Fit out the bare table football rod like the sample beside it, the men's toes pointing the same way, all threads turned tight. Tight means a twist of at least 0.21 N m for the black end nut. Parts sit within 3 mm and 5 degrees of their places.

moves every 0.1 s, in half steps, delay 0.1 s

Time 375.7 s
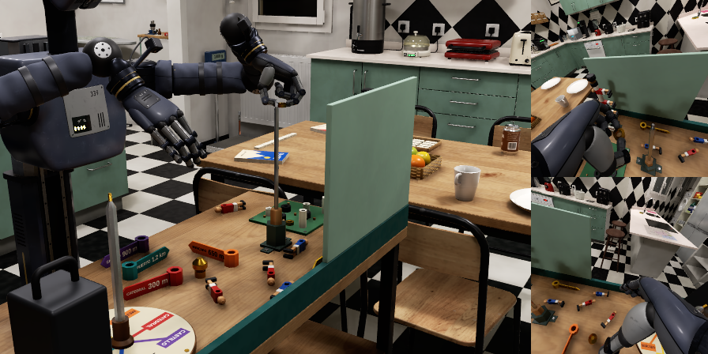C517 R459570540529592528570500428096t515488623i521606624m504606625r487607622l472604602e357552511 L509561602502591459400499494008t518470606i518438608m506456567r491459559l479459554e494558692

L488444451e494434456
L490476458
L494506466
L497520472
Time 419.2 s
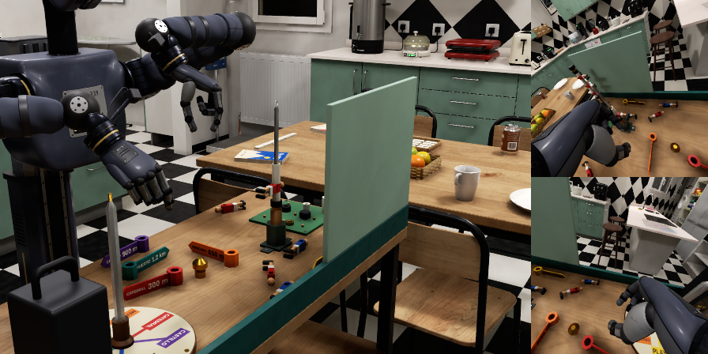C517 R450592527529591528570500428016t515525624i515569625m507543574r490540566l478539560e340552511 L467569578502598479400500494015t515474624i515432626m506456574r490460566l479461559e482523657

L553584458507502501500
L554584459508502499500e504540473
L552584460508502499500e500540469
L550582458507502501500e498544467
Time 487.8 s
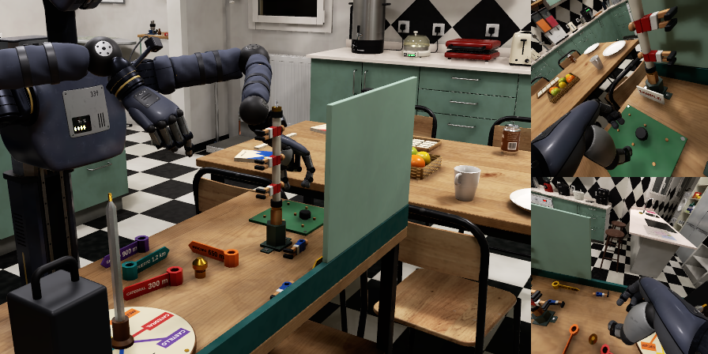C517 R459569540529591528569500428017t515524624i515570625m507544574r490540566l479539560e352534514 L519620633506599485415497447040t515480624i523425625m506426625r490460566l478461560e491549704

L499524476503464500500
L500510487503480500500
hold
L500500500
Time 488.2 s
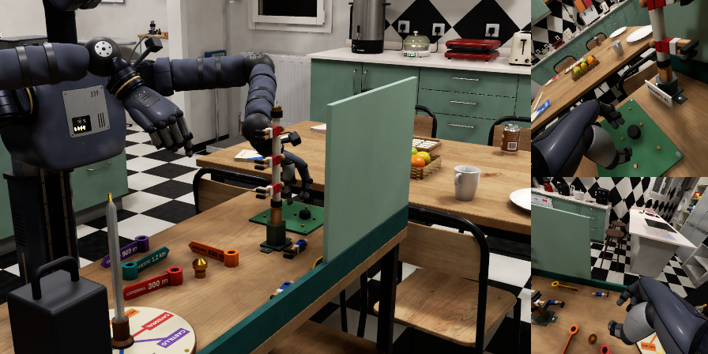C517 R459569540529591528569500428017t515524624i515570625m507544574r490540566l479539560e352534514 L519626629510599491433500425040t515480624i523425625m506426625r490460566l478461560e494553690

hold
L501502498
L508512499
L517524498
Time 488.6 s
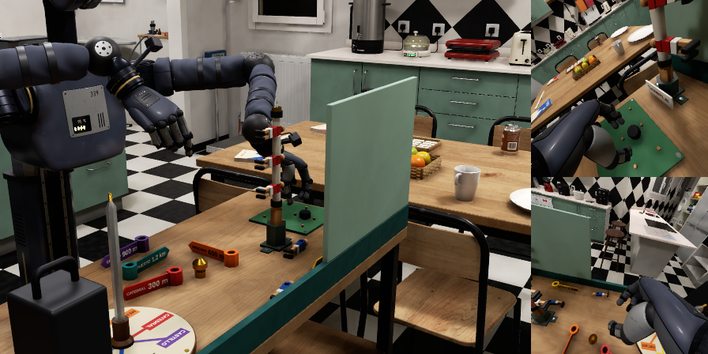C517 R459569540529591528569500428017t515524624i515570625m507544574r490540566l479539560e352534514 L520626628510599491434500425040t515480624i523425625m506426625r490460566l478461560e494553689

L521532499e501510493
L521536499t500496500i500504500m500504500e501510486
L514532499t500495500i500505500m500505500
L506528499i500505500m500505500
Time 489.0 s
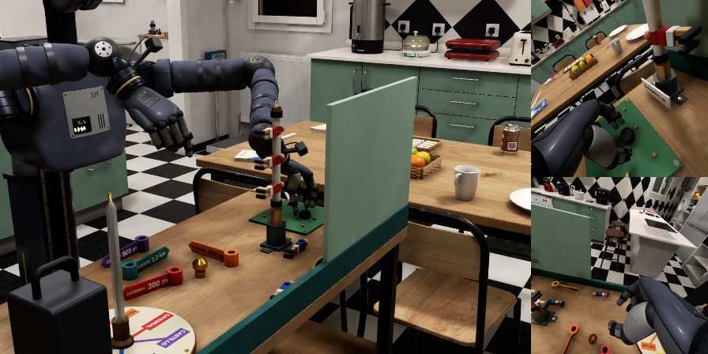C517 R459569540529591528569500428017t515524624i515570625m507544574r490540566l479539560e352534514 L524633628510599491434500425036t515478624i523428625m506428625r490460566l478461560e494556687

L500518500t500496500i500505500m500505500
Lt500496500i500505500m500505500
Li500505500m500505500
Lt500501500i500505500m500500499
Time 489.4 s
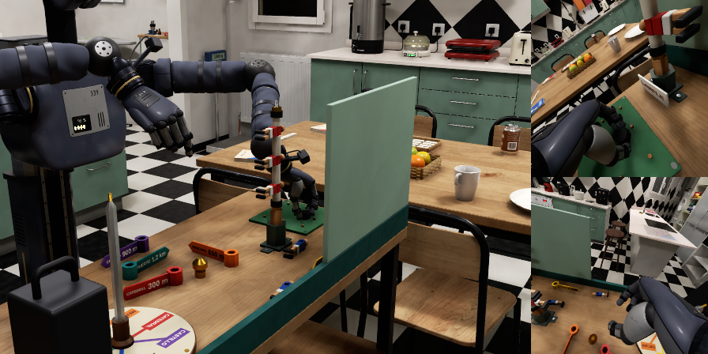C517 R459569540529591528569500428017t515524624i515570625m507544574r490540566l479539560e352534514 L524636628510599491433500425026t515475625i524434626m506433626r490460566l478461560e494557686

L500496500t500495499i500502499m500502499r500500499
L500482500t501487497i499503499m500505498r500500497l501500498
L500462500t501486496i499503498m500506498
L499432492500498500500t501488497i499505499r500500497l501499497
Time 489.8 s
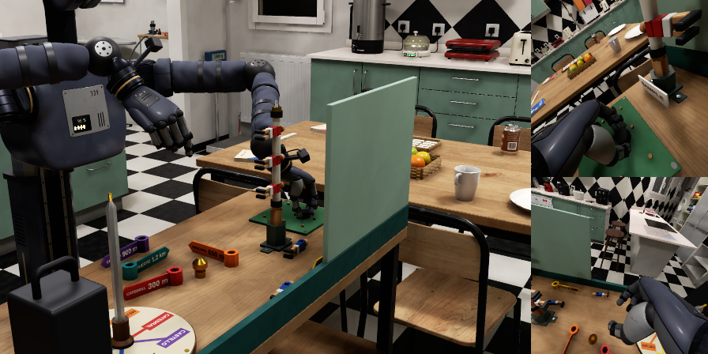C517 R459569540529591528569500428017t515524624i515570625m507544574r490540566l479539560e352534514 L524633628510599491433500425024t515473624i524434625m506434625r490460564l479461559e494555687

L498408483500496500500i499506499m500507498r500500497e497458500
L499398476500494500500r500500497l501500498e496452489
L499396470500494500500t501488497i499507498r500500497l500500498e495452478
L498396467500494500500m499508497r500500497l500500498e493452474
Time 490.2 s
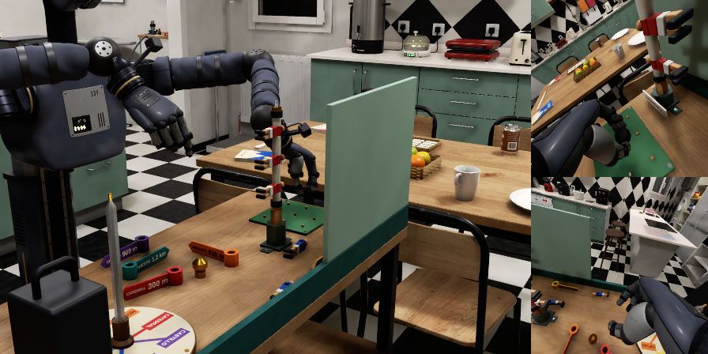C517 R459569540529591528569500428017t515524624i515570625m507544574r490540566l479539560e352534514 L524617625511599490435500424024t516473624i523435626m507434625r490460561l479460556e494549687

L498396467500494500500t501487497l500500498e491452470
L498396467502492501500r500499497l500499498e484434463
L497396466500492500500l500499498e473414457
L495396465500494500500t501486496l500499498e465410458
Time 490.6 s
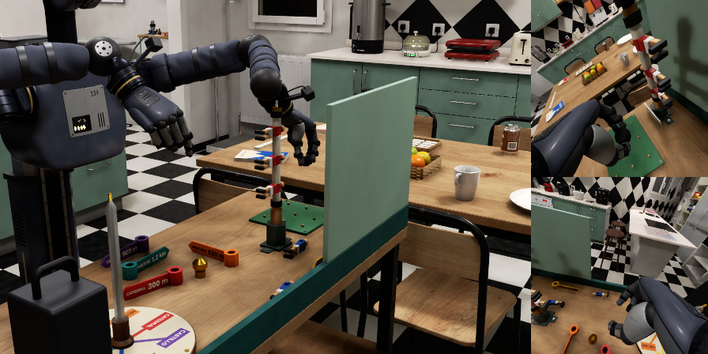C517 R459569540529591528569500428017t515524624i515570625m507544574r490540566l479539560e352534514 L524594618511599491439499421023t515473624i523435625m506435625r491459558l479460553e492537680

L492398465500494500500t501485496r499499499e460418457
L485402464500494500500l500499499e462432455
L478406461500494500500i499507498r499499499e459438453
L470410457500494500500e455444450
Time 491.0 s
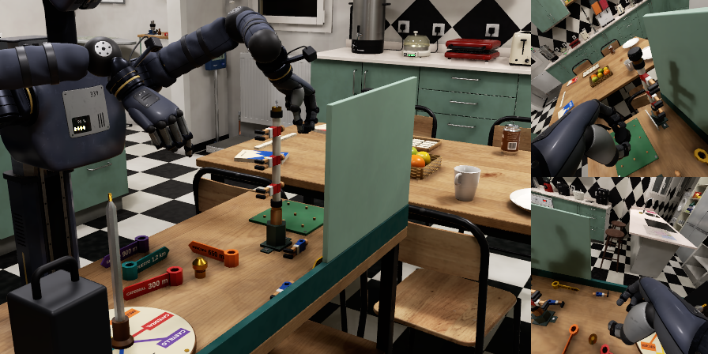C517 R459569540529591528569500428017t515524624i515570625m507544574r490540566l479539560e352534514 L522572610511599492443499418023t515473624i523435625m506435625r490458556l478459551e484519671

L462412455500494500500t501484496m500508497r500499499e454454449
L453414453500494500500e446454445
L451420452i499508498e446462445
L459446456501496498500t501483496m500509497e460480451
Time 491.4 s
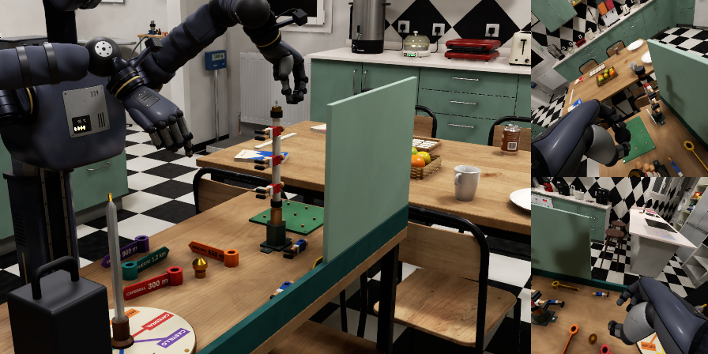C517 R459569540529591528569500428017t515524624i515570625m507544574r490540566l479539560e352534514 L514553601511599492447499415023t515473624i523435625m506435625r490457556l478458551e473508660

L468478463e476496460
L480506468e489506470
L488522474e495510478
L491518485
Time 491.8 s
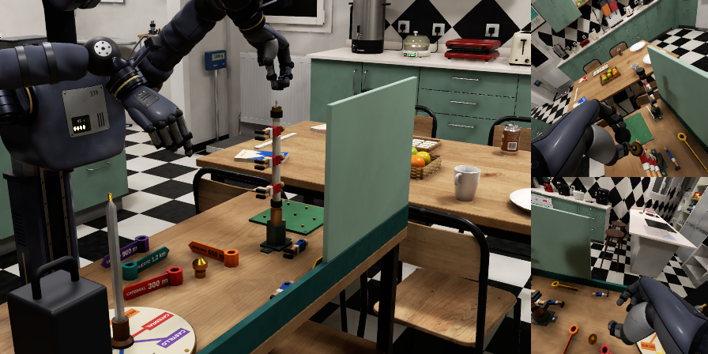C517 R459569540529591528569500428017t515524624i515570625m507544574r490540566l479539560e352534514 L506547591512599493449500414023t515473624i524435625m506435625r490457556l478458551e467507649

hold
hold
L502500501499500502500
hold
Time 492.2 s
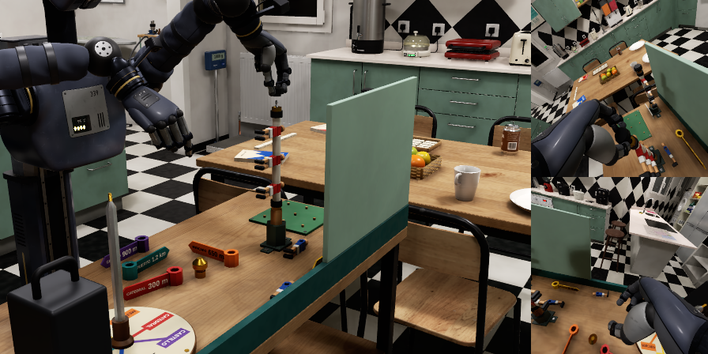C517 R459569540529591528569500428017t515524624i515570625m507544574r490540566l479539560e352534514 L505549590512599493449500414023t515473624i524435625m506435625r490457556l478458551e467507649

hold
L498504499
L496508499
L497514497
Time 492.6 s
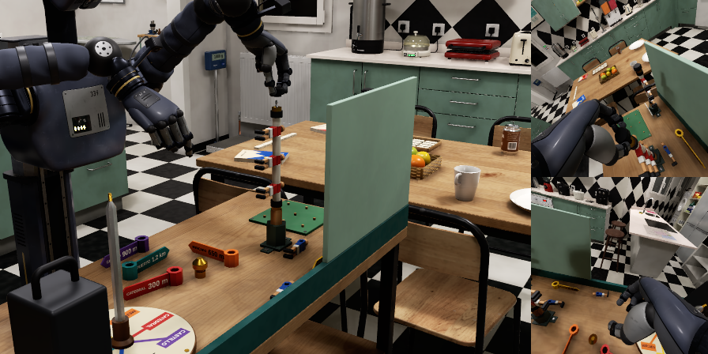C517 R459569540529591528569500428017t515524624i515570625m507544574r490540566l479539560e352534514 L506549590511599493449499414023t515473624i524435625m506435625r490457556l478458551e467507649

L500518500
L502518501
L500516500500506500500
L500510500498540499500
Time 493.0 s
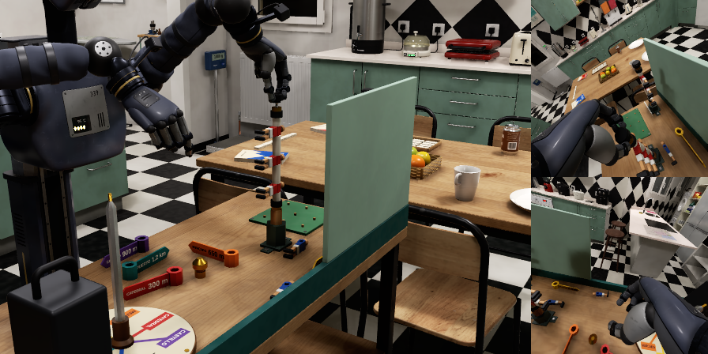C517 R459569540529591528569500428017t515524624i515570625m507544574r490540566l479539560e352534514 L505553590511599493449499414023t515473624i524435625m506435625r490457556l478458551e468508649

L500504503498578499500
L502502504500598500500e526484597
L505502504500602500500
L504502501500600500500
